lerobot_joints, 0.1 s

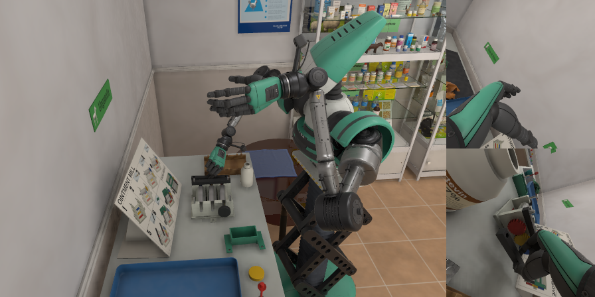R joints 17 86 -54 119 111 -7 -94, 403 -261 60, 58 -3 -81, 19 98 11, 5, tips 15 33 124, 16 61 126, 7 45 63, -10 41 57, -22 41 51. L joints 77 45 -16 127 43 -95 124, 459 194 672, 74 -66 -11, -66 -75 4, 96, tips 15 12 123, 21 -106 124, 4 -106 125, -13 -107 122, -28 -104 102. Torso joints 334. Base. Camera 667 940 986, -22 -81 -53, -96 28 -2
{"right_j1.pos": 17.0, "right_j2.pos": 85.8, "right_j3.pos": -53.8, "right_j4.pos": 118.7, "right_j5.pos": 110.7, "right_j6.pos": -6.8, "right_j7.pos": -94.2, "right_grip.pos": 5, "right_thumb_x.pos": 14.6, "right_thumb_y.pos": 32.5, "right_thumb_z.pos": 124.1, "right_index_x.pos": 15.5, "right_index_y.pos": 60.9, "right_index_z.pos": 125.5, "right_middle_x.pos": 6.8, "right_middle_y.pos": 44.6, "right_middle_z.pos": 63.2, "right_ring_x.pos": -10.1, "right_ring_y.pos": 41.4, "right_ring_z.pos": 56.9, "right_little_x.pos": -21.5, "right_little_y.pos": 40.8, "right_little_z.pos": 51.3, "left_j1.pos": 76.6, "left_j2.pos": 45.5, "left_j3.pos": -16.2, "left_j4.pos": 126.9, "left_j5.pos": 42.9, "left_j6.pos": -94.9, "left_j7.pos": 123.9, "left_grip.pos": 100, "left_thumb_x.pos": 15.1, "left_thumb_y.pos": 12.0, "left_thumb_z.pos": 123.1, "left_index_x.pos": 21.1, "left_index_y.pos": -105.6, "left_index_z.pos": 124.2, "left_middle_x.pos": 4.0, "left_middle_y.pos": -106.2, "left_middle_z.pos": 125.3, "left_ring_x.pos": -12.5, "left_ring_y.pos": -106.9, "left_ring_z.pos": 121.5, "left_little_x.pos": -28.1, "left_little_y.pos": -104.4, "left_little_z.pos": 102.2, "t1.pos": 334.3, "forward.pos": 0.0, "left.pos": 0.0, "turn_left.pos": 0.0}

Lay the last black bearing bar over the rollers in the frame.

{"right_j1.pos": 21.7, "right_j2.pos": 88.7, "right_j3.pos": -53.2, "right_j4.pos": 124.8, "right_j5.pos": 83.6, "right_j6.pos": -10.3, "right_j7.pos": -62.5, "right_grip.pos": 0, "right_thumb_x.pos": 16.6, "right_thumb_y.pos": 48.5, "right_thumb_z.pos": 119.1, "right_index_x.pos": 17.5, "right_index_y.pos": 45.9, "right_index_z.pos": 120.5, "right_middle_x.pos": 6.7, "right_middle_y.pos": 45.3, "right_middle_z.pos": 63.0, "right_ring_x.pos": -10.5, "right_ring_y.pos": 41.6, "right_ring_z.pos": 56.8, "right_little_x.pos": -21.1, "right_little_y.pos": 40.7, "right_little_z.pos": 51.2, "left_j1.pos": 76.5, "left_j2.pos": 45.5, "left_j3.pos": -16.1, "left_j4.pos": 126.9, "left_j5.pos": 42.9, "left_j6.pos": -94.9, "left_j7.pos": 123.9, "left_grip.pos": 100, "left_thumb_x.pos": 15.0, "left_thumb_y.pos": 12.0, "left_thumb_z.pos": 123.1, "left_index_x.pos": 21.1, "left_index_y.pos": -105.6, "left_index_z.pos": 124.2, "left_middle_x.pos": 4.0, "left_middle_y.pos": -106.2, "left_middle_z.pos": 125.3, "left_ring_x.pos": -12.6, "left_ring_y.pos": -106.9, "left_ring_z.pos": 121.5, "left_little_x.pos": -28.1, "left_little_y.pos": -104.4, "left_little_z.pos": 102.2, "t1.pos": 334.3, "forward.pos": 0.1, "left.pos": 0.0, "turn_left.pos": 0.0}
